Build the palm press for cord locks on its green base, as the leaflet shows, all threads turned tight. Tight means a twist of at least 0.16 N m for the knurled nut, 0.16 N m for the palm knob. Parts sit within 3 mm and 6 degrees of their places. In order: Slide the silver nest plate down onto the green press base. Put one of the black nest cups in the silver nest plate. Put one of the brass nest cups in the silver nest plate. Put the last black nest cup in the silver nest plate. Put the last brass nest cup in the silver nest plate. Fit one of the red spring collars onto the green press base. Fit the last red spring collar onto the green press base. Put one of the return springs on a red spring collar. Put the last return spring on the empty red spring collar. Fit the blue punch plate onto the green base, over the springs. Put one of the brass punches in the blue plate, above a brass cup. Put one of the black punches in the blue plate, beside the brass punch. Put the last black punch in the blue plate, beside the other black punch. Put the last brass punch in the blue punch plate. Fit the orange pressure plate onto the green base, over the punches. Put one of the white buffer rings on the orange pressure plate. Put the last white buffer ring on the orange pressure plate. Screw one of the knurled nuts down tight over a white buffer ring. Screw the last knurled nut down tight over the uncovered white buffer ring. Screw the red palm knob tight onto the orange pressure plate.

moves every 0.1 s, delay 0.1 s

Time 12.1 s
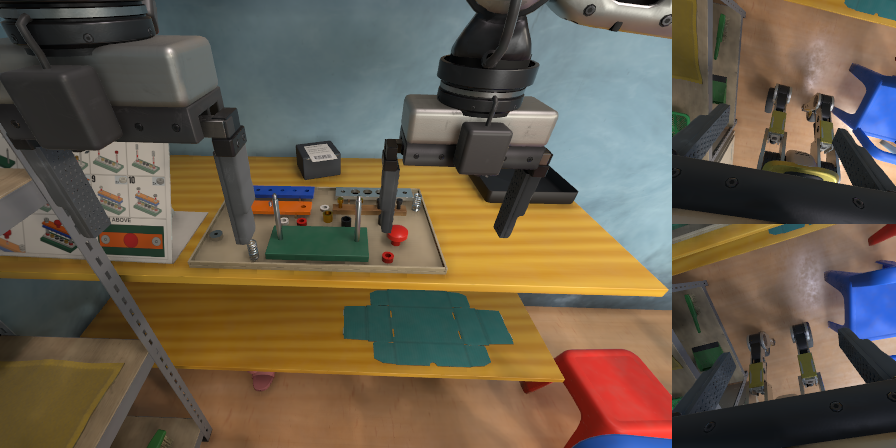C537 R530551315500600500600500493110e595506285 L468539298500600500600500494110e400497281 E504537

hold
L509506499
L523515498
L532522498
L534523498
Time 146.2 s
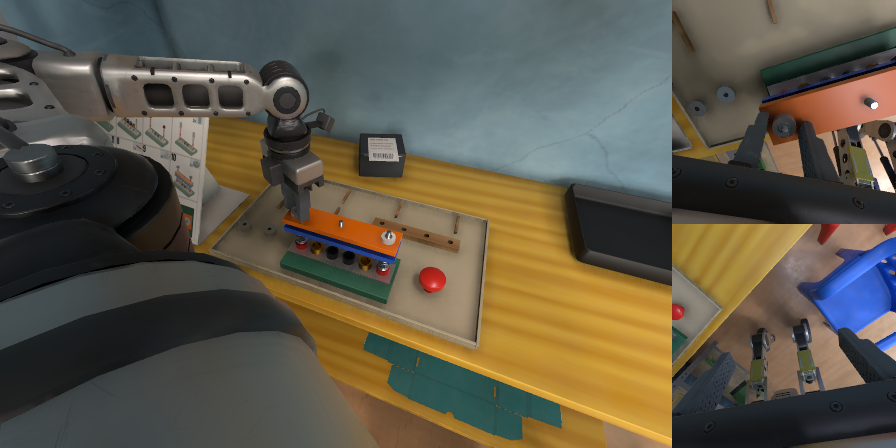C545 R586547265500600500560500420110e605503196 L483595354500600500561500421033e417530328 E553545

L499487501500493500500
L496485502500486500500
L492486505500482500500
L489489507499481500500
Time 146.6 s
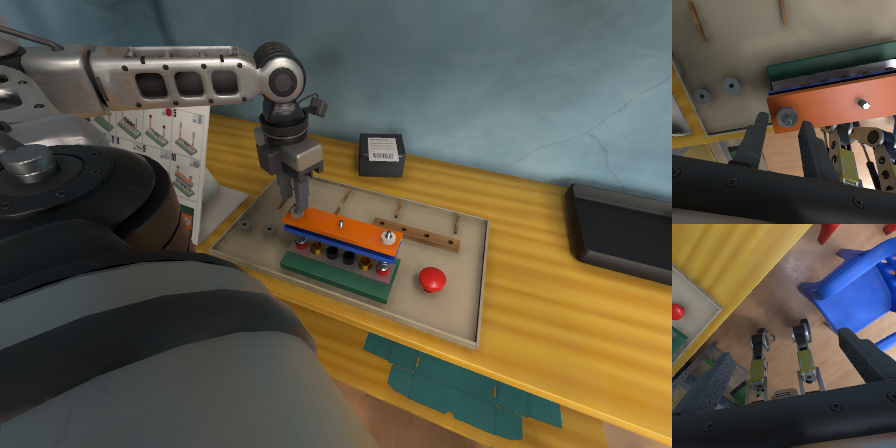C545 R586547265500600500560500420110e605503196 L482590355500600500572500431033e416530327 E553545

L486494508500482500500
L485499509500482500500
L485503510500482500500
L485505509500482500503e494503494
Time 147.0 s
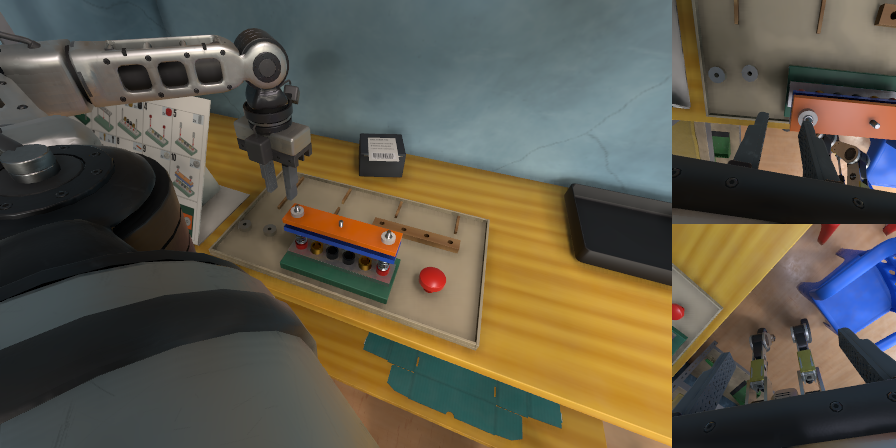C545 R586547265500600500560500420110e605503196 L476588359500600500589500454033e413529324 E553545

L485507509500482500500
L486507509500482500500
L486508509500482501500
L487509508500482501500
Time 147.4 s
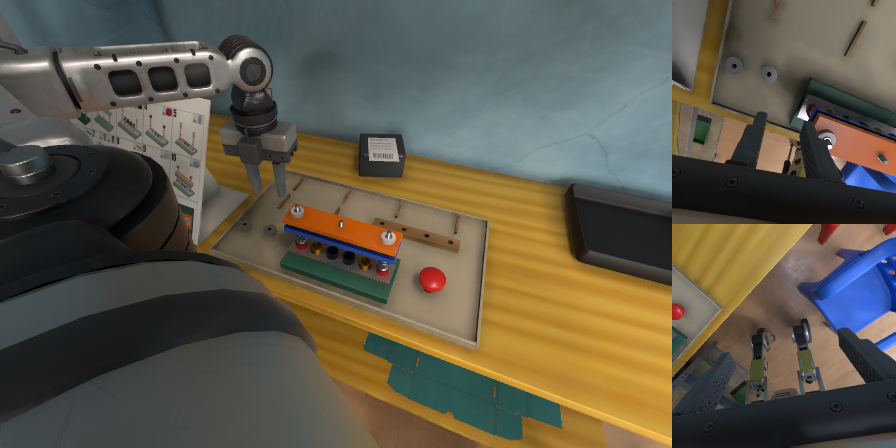C545 R586547265500600500560500420110e605503196 L470591363500600500598500480036e411530322 E553545

L487510508500482500500
L487510508500482500503
L487511508500482500500
L488511508501482500500
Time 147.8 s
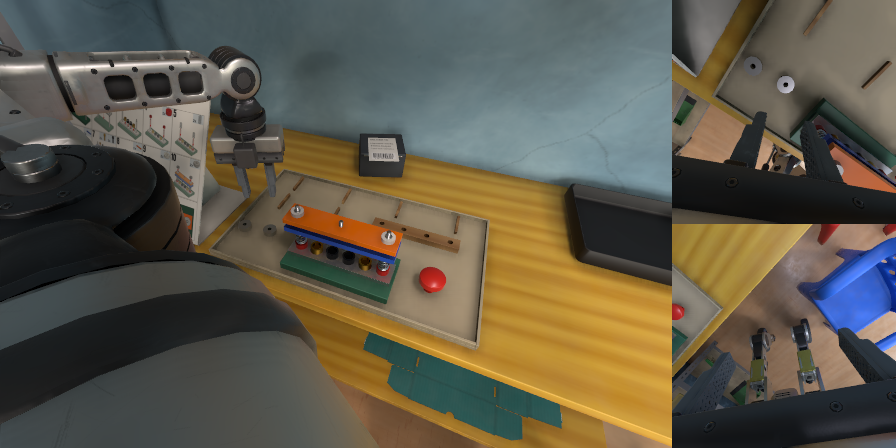C545 R586547265500600500560500420110e605503196 L464595366500600499600500508039e410529320 E553545

L488511507501482500500
L488511507500482500500e498503498
L488512507500482500500
L489513507500482500500
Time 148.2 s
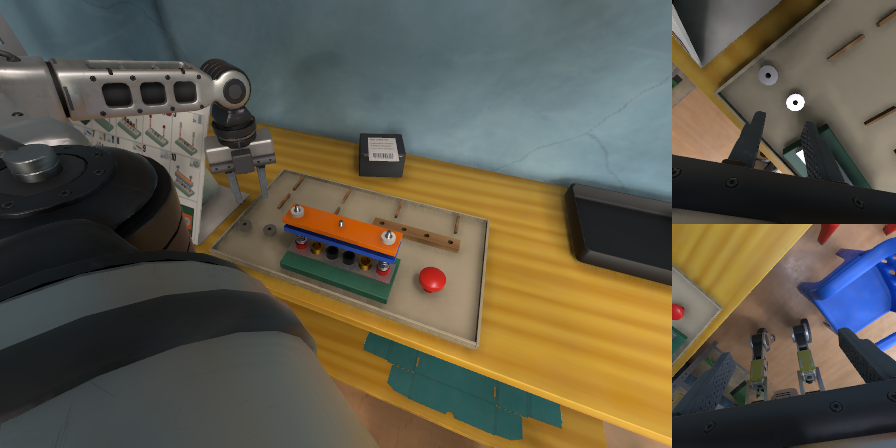C545 R586547265500600500560500420110e605503196 L459600369500600500594500535039e409529319 E553545

L489513505500482500503
L490513505500483500500
L490514505500482500500
L491515504500482500500
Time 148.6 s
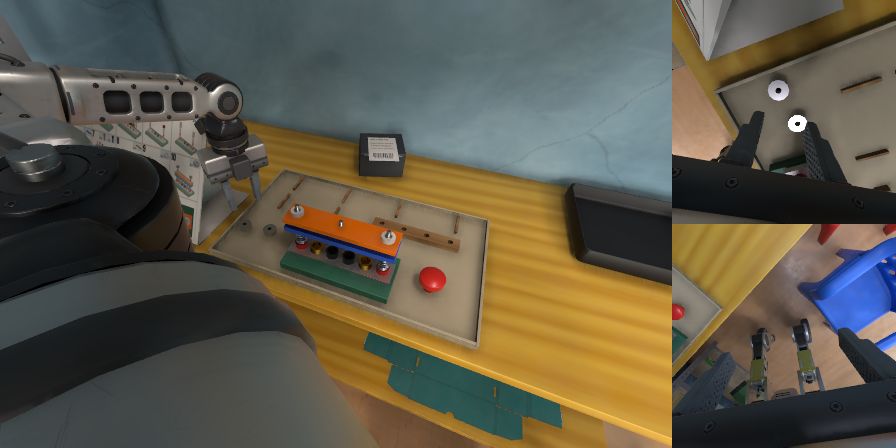C545 R586547265500600500560500420110e605503196 L454606372500600500581500559042e409529319 E553545

L492516503500482500500
L493516503501482500500
L495517502501482500500
L497517500500483500500e502504504
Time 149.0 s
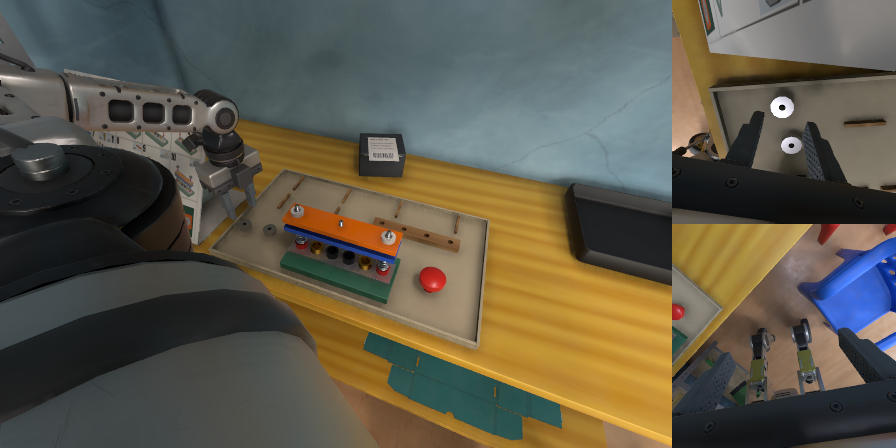C545 R586547265500600500560500420110e605503196 L450613373500600500561500579042e410529320 E553545

L498514500500482500500
L499511501500483500500
L499506500500490500500
hold
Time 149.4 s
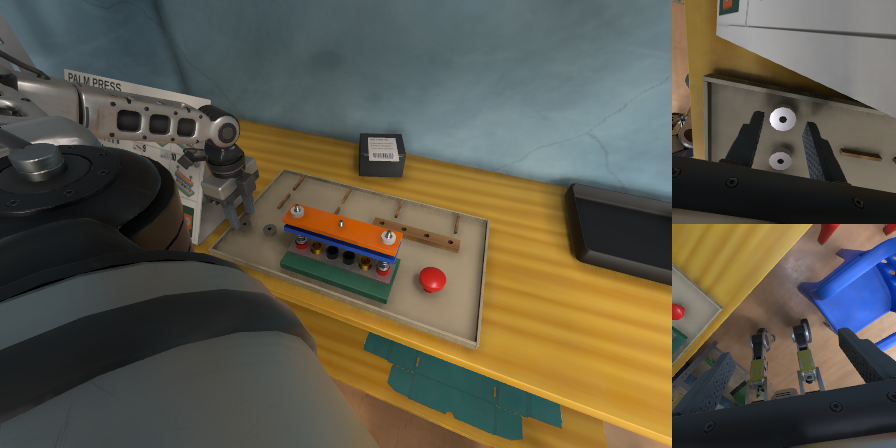C545 R586547265500600500560500420110e605503196 L450619373500600500539500592042e412530322 E553545

hold
hold
L501509499
L501517498
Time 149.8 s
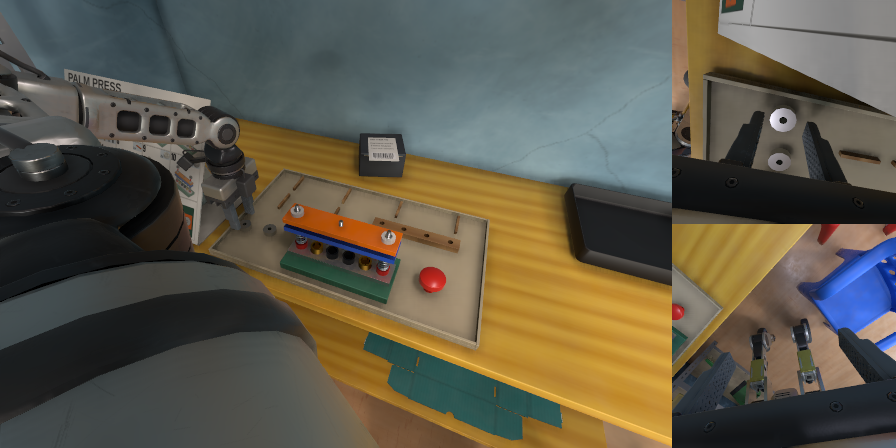C545 R586547265500600500560500420110e605503196 L450619373500600500538500592042e412530322 E553545

L500514499
hold
L500501500
L500500500500500500478
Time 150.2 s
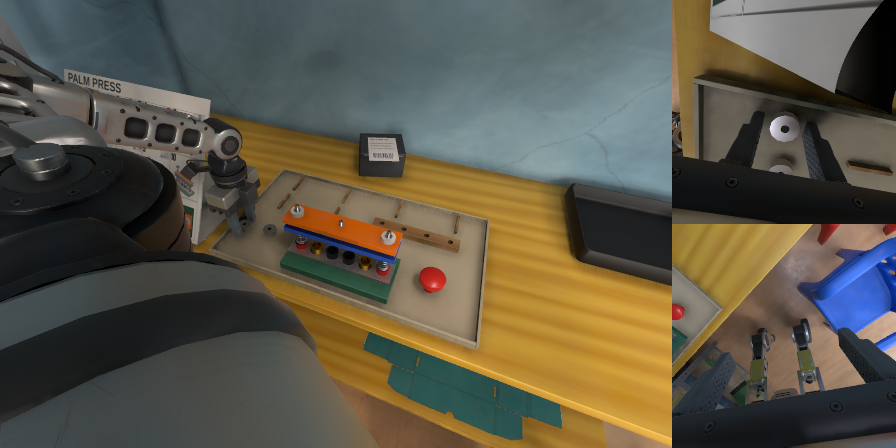C545 R586547265500600500560500420110e605503196 L450624373500600500538500592042e413530324 E553545

L500501500
hold
hold
hold
L500501500500500500504
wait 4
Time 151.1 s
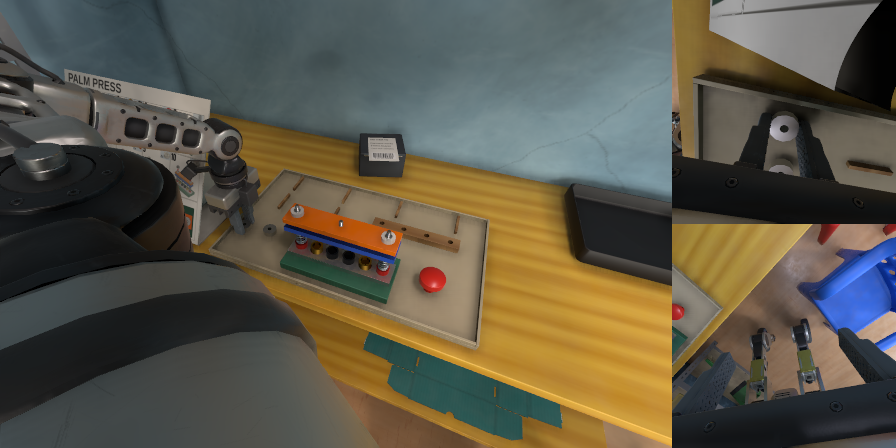C545 R586547265500600500560500420110e605503196 L450624373500600500538500592027e413530324 E553545

L505490497
L511478494
L519467489
L526461485e493501492
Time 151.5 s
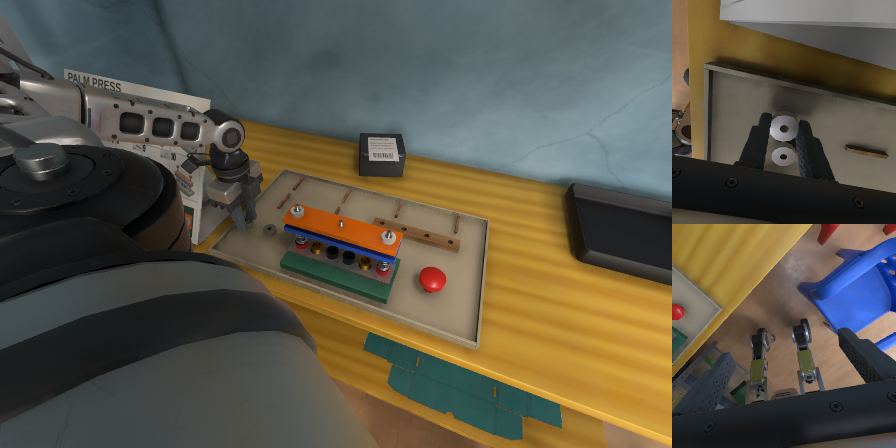C545 R586547265500600500560500420110e605503196 L453618371500600500538500592027e412530323 E553545

L530459484
L531459484
L531460483
L531461482
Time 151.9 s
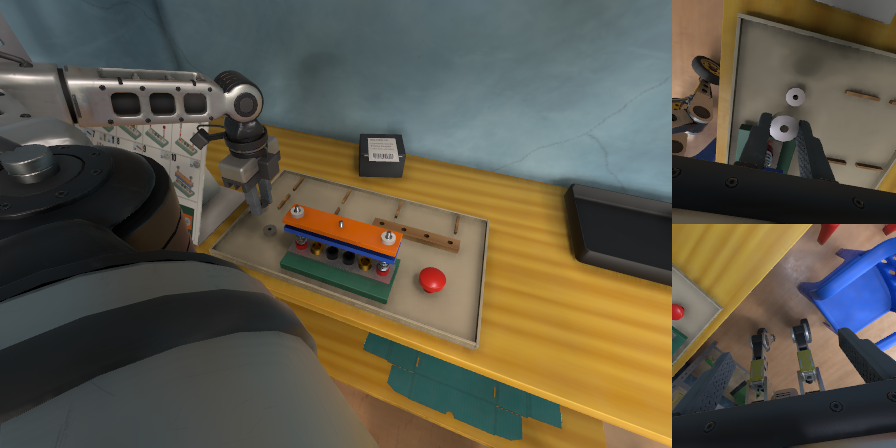C545 R586548265500600500560500420110e605503196 L466600364500600500538500592027e410530320 E553545

L532461482
L531463483
L526471485
L520481489
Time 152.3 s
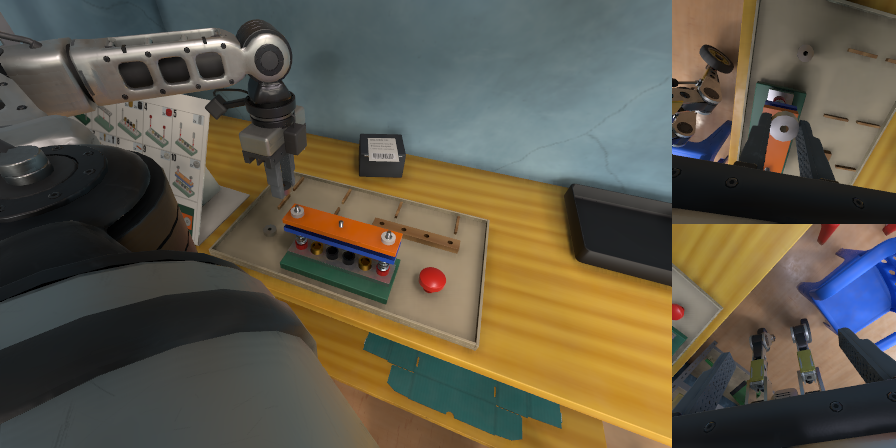C545 R586548265500600500560500420110e605503196 L480583356500600500538500592027e414530325 E553545

L512491494
hold
L500500500
hold
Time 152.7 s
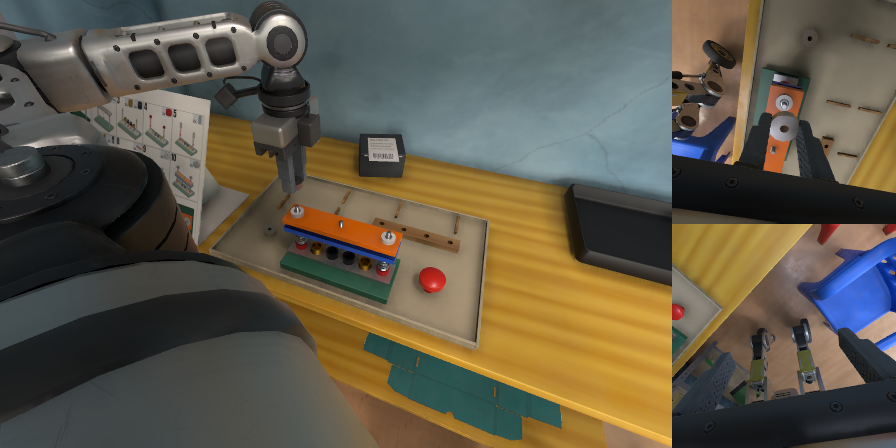C545 R586548265500600500560500420110e605503196 L484580354500600500538500592027e417530328 E553545

L500502500500500500490
L500515500
L500527500
L499524500e499502500
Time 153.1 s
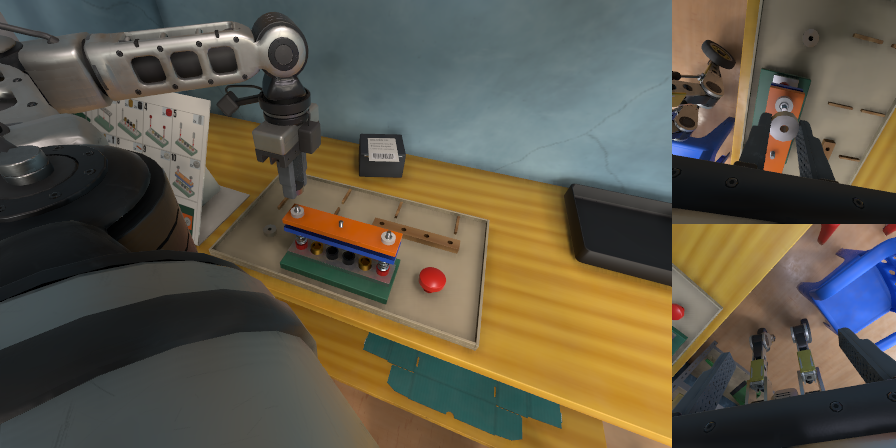C545 R586547265500600500560500420110e605503196 L484584354500600500538500592027e417530328 E553545

L500515500500499499500e499503500
L500510500
L500509500500504500500
L500506500500522500500
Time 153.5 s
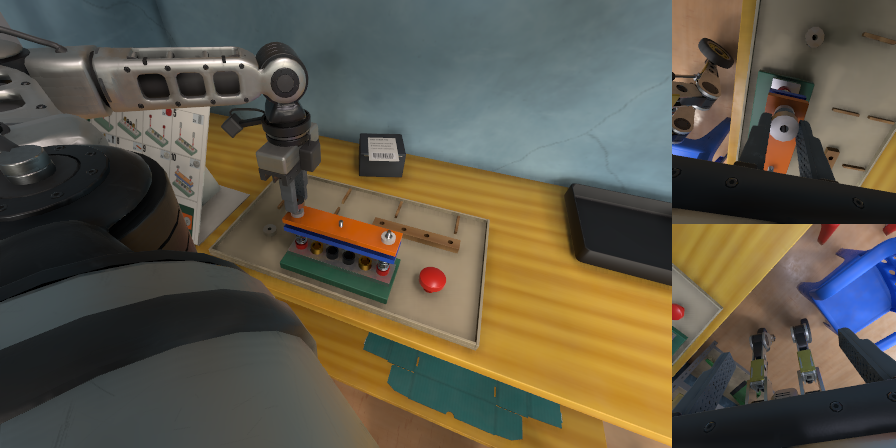C545 R586547265500600500560500420110e605503196 L484591354500600500538500592027e416530328 E553545

L500502500500541500500
L499502500500550500500
L500502500500552500500
L500502500500552500500e500502501
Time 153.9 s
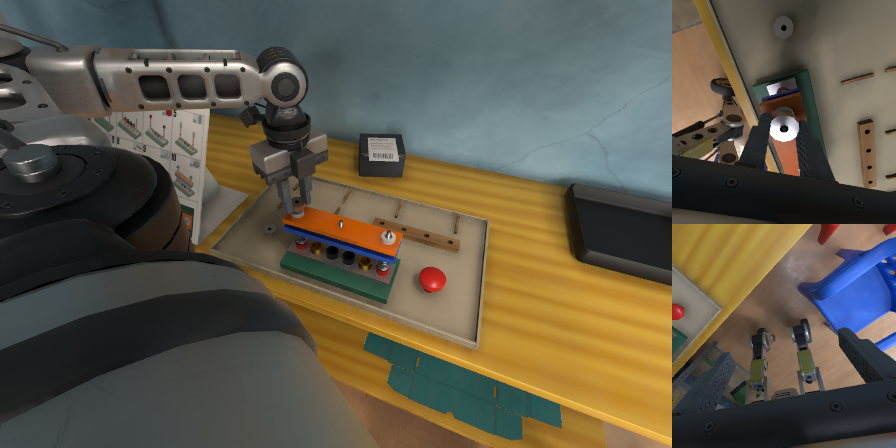C545 R586547265500600500560500420110e605503196 L484592354500600500584500554027e416530328 E553545

L500502500500552500500
L500502500500552500500
L500502500500552500500
L500502500500552500500
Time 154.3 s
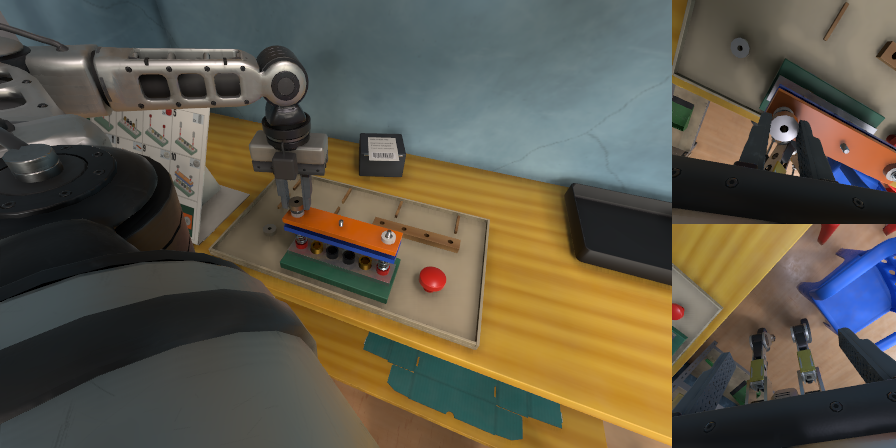C545 R586547265500600500560500420110e605503196 L484591354500600499598500480027e417530328 E553545

L500502500501552500500e500502501
L500502500501552500500
L500502500500552500500
L500502500500552500500
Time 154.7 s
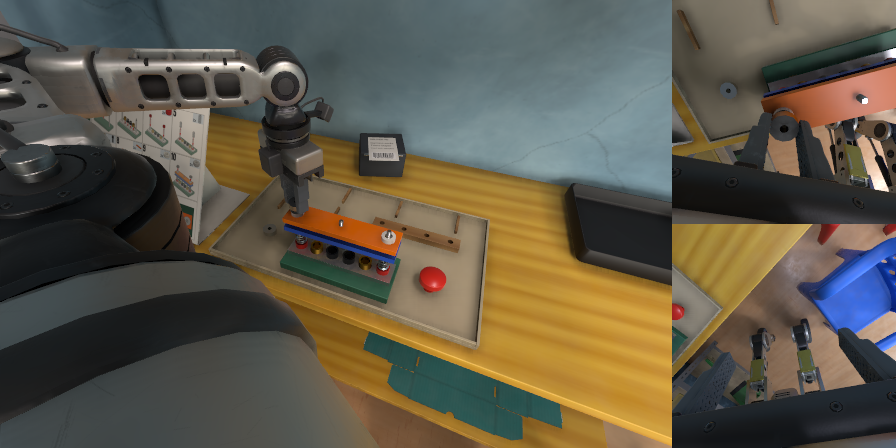C545 R586547265500600500560500420110e605503196 L483591354500600500555500417027e417530328 E553545

L500502500500552500500
L500502500500552500500
L501502500501552500500e500502501
L501502500501552500500
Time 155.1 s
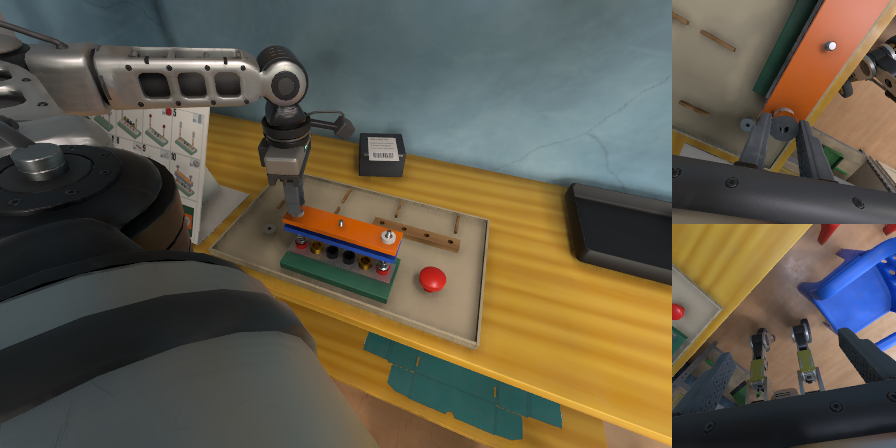C545 R586547265500600500560500420110e605503196 L483591354500600499481499402027e417529328 E553545

L501502500500552500500
L500502499500552500500
L500502499500553500500
L500502499500553500500e499502500
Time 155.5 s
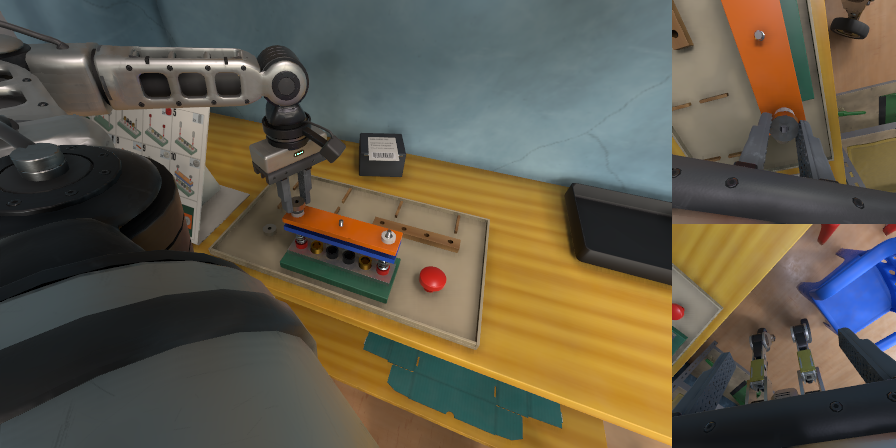C545 R586547265500600500560500420110e605503196 L483591354500600500418500443027e417529328 E553545

L500502499500552500500
L500502499500552500500
L500502499500552500500
L500502499500552500500
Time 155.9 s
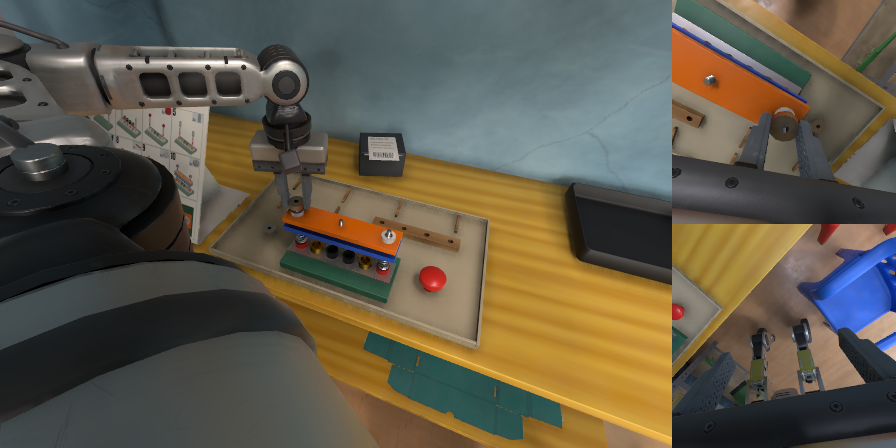C545 R586547265500600500560500420110e605503196 L484591354500600500402500518027e417529328 E553545

L500502499500549500500
Re501500500 L500502499500531500500e499503499
hold
hold
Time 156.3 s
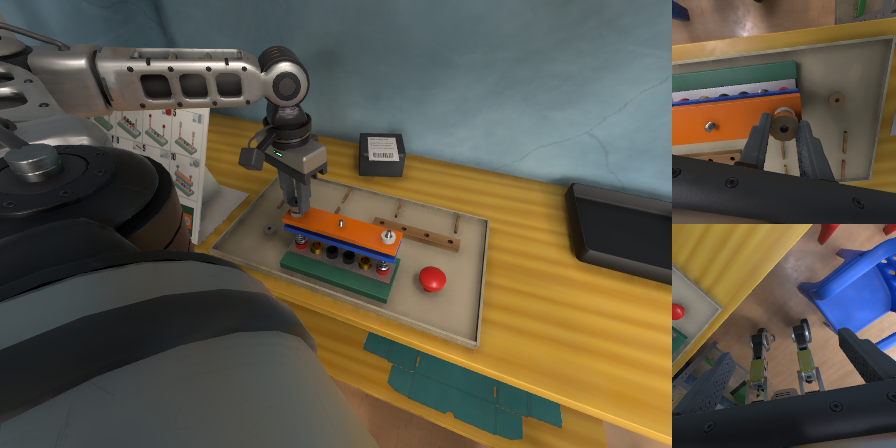C545 R586547265500600500560500420110e605503196 L484592354500600500426500568027e417530328 E553545

hold
L500501499500477500512
L500501500500454500500
L500500500500446500500
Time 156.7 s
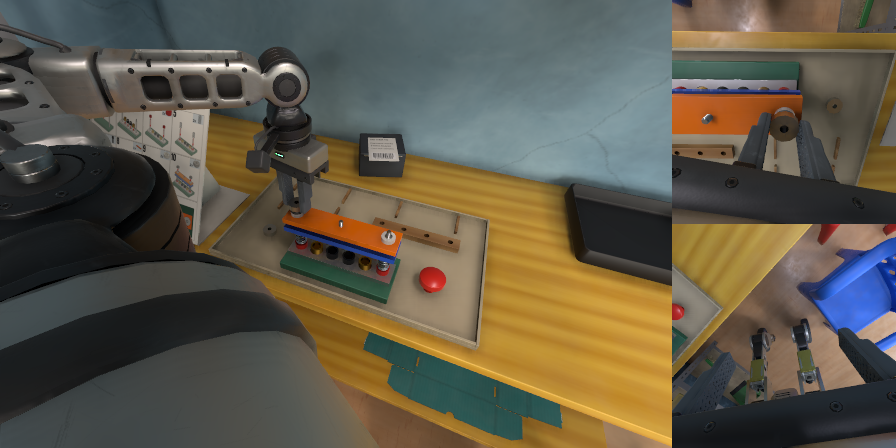C545 R586547265500600500560500420110e605503196 L484592354500600500413500549039e417530328 E553545

L500499500500445500500
L500499500500445500500
L500500500500445500500e499502500
L500500500500445500500
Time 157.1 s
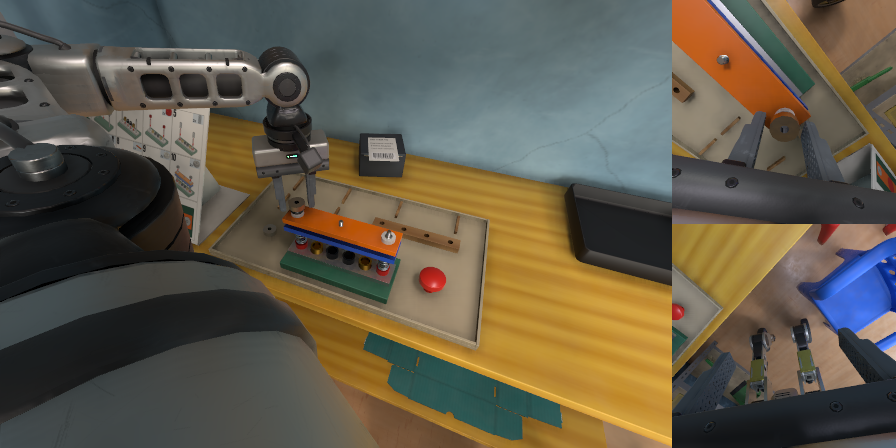C545 R586547265500600500560500420110e605503196 L484592354500600500405500468039e417529328 E553545

L500500500500445500500
L500500500500444500500
L500500500500444500500
Re501500500 L500500500500445500500e499503499
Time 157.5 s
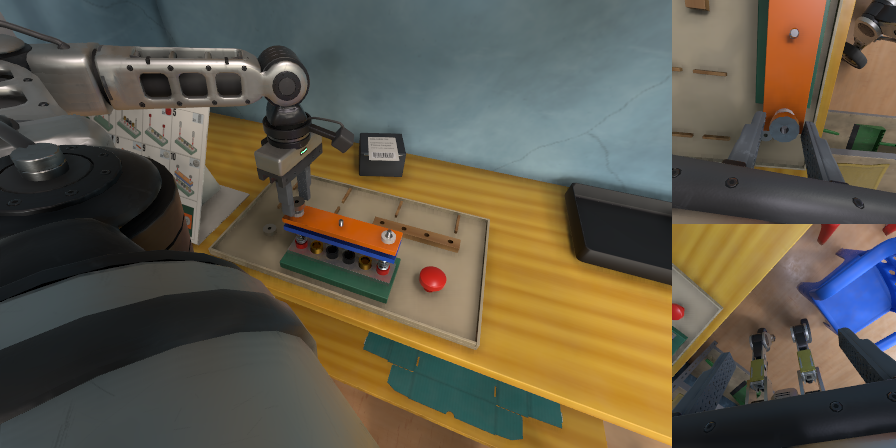C545 R586547265500600500560500420110e605503196 L484591354500600500461500408039e417529328 E553545

L500500500500445500500
L500500500500445500500
L499501500500445500500
L500500500500445500500
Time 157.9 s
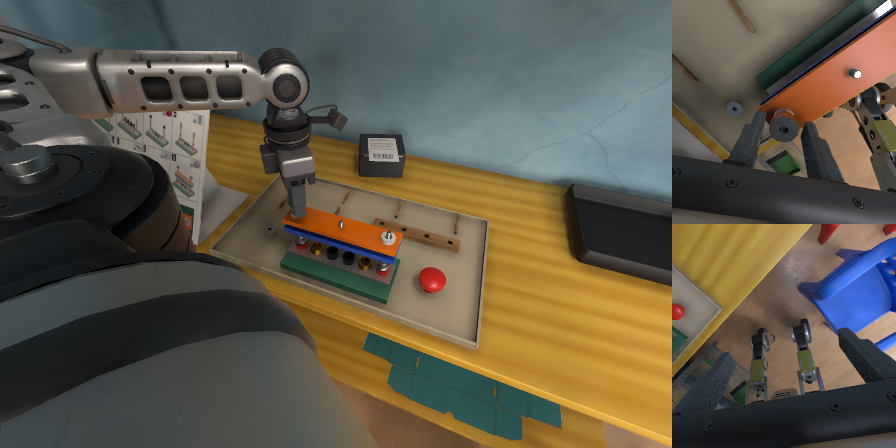C545 R586547265500600500560500420110e605504196 L484592354500600500542500409039e417530328 E553545

L500500500500445500500
L500500500500445500500e500502501
L500500500500445499500
L500500500500445499500
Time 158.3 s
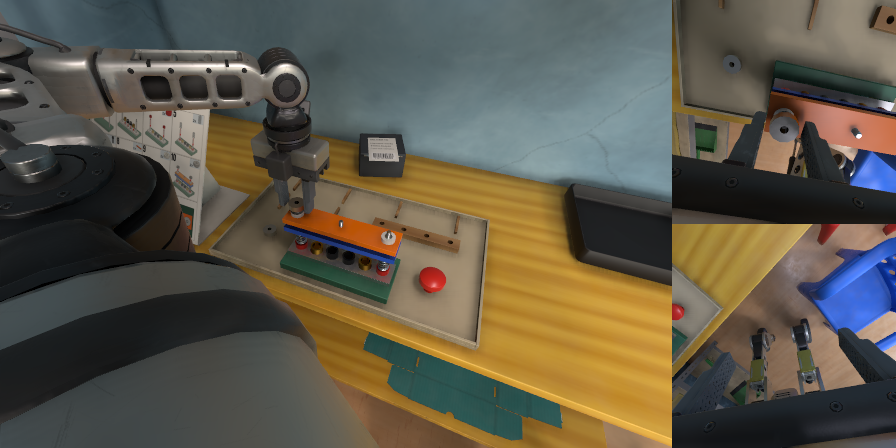C545 R586547265500600500560500420110e605504196 L484592354500600500595500470039e417530328 E553545

L500500500499445500500
L501500500499445500500
L501500500500453500479e499502500
L500500500500491500500
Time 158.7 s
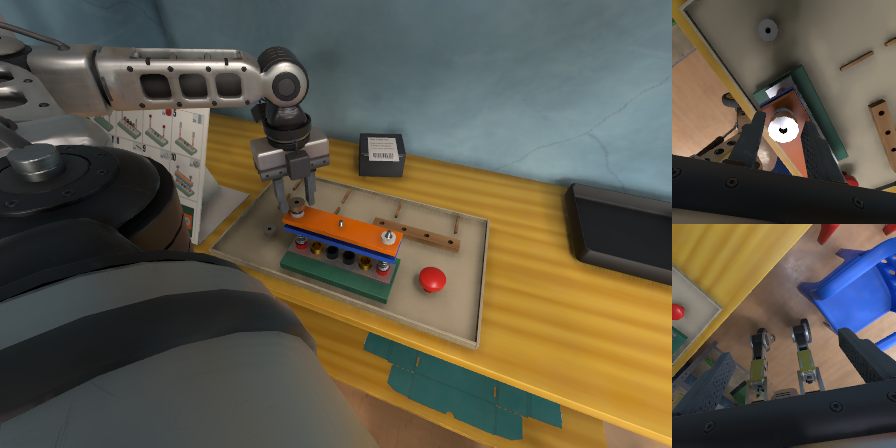C545 R586547265500600500560500420110e605504196 L484592354500600499587500549039e417529328 E553545

L499500500500533500500
L500500500501552500500
L500500500501555500500
L500500500500555500500e499502501
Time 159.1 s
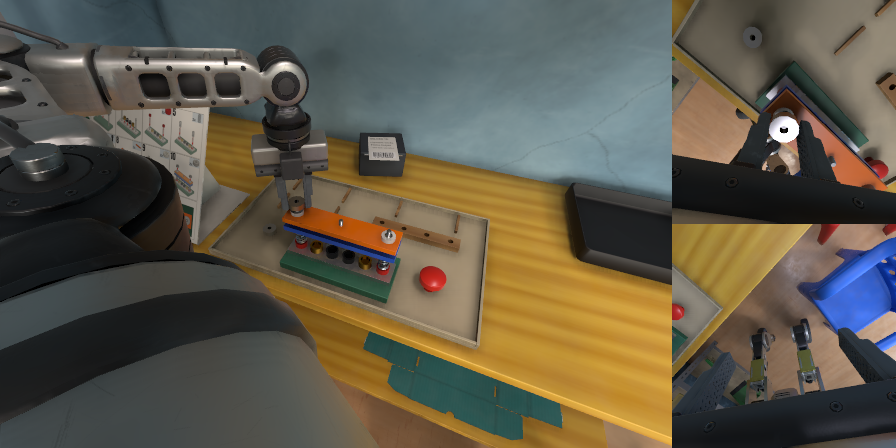C545 R586547265500600500560500420110e605503196 L484591354500600500600500506029e417529328 E553545

L500500500500555500500
L500500500500555500500
L500500500500555500500
L500500500500556500500
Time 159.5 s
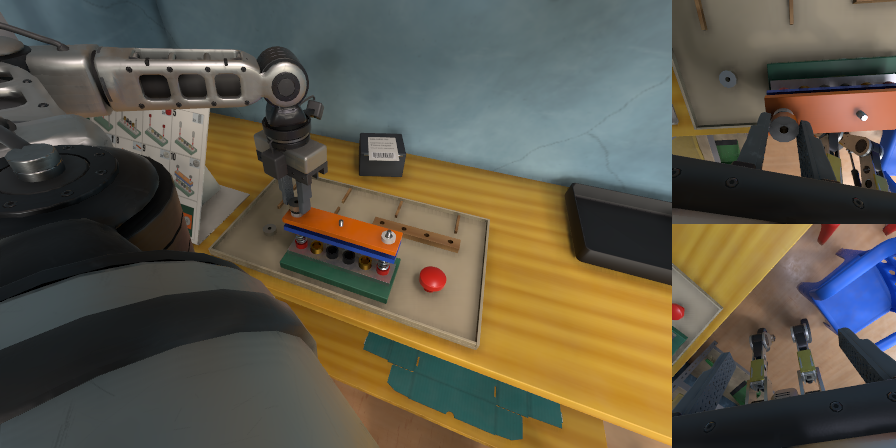C545 R586547265500600500560500420110e605503196 L484592354500600500571500430029e417530328 E553545

L500500500500556500500e500502501
L500500500500555500500
L500500500500555500500
L500500500500555500500
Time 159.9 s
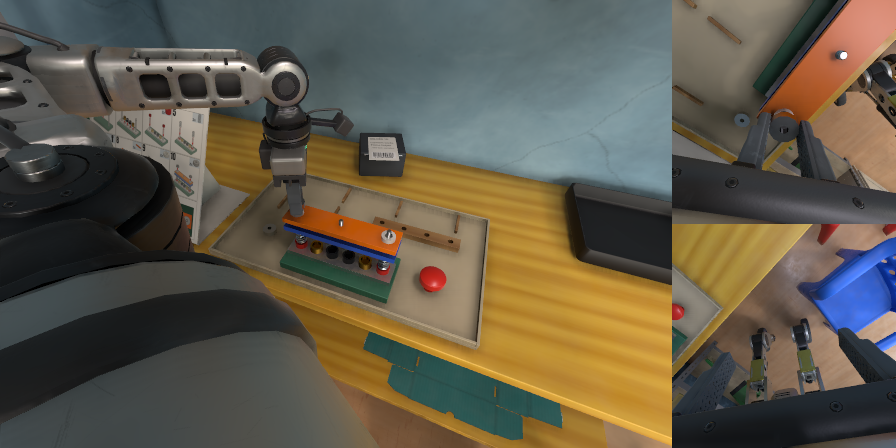C545 R586547265500600500560500420110e605503196 L484591354500600499495499400029e417530328 E553545

L500500500500555500500
L500500500501555500500e499502500
Re499496499 L500500500501555500500
L500500500500555500500
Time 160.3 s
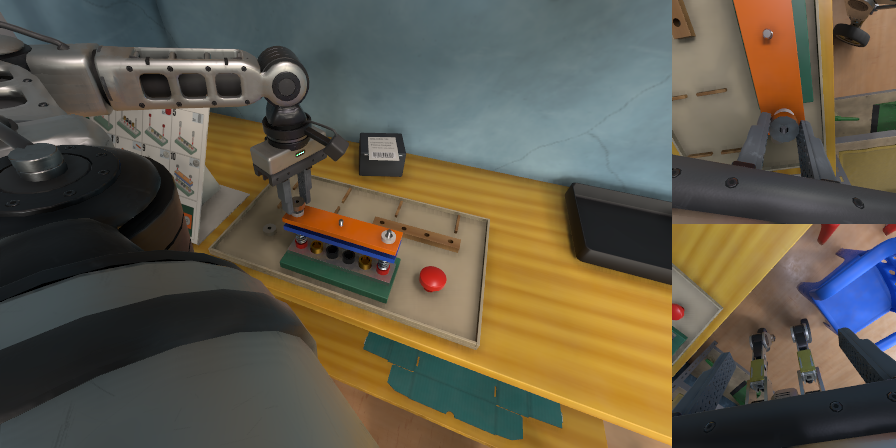C545 R586547265500600500560500420110e605503196 L484591354500600500423500436029e417529328 E553545

L500500500500556500500
L500500500500556500500e499502500
L500500500500555500500
L500500500500555500500
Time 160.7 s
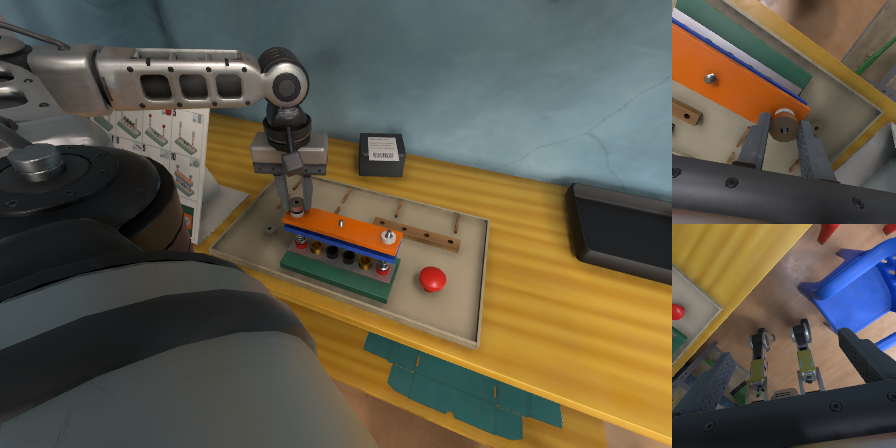C545 R586547265500600500560500420110e605503196 L484592354500600500401500515029e417529328 E553545

L500500500500551500500
L500499500500532500500
hold
L500499500500502500500
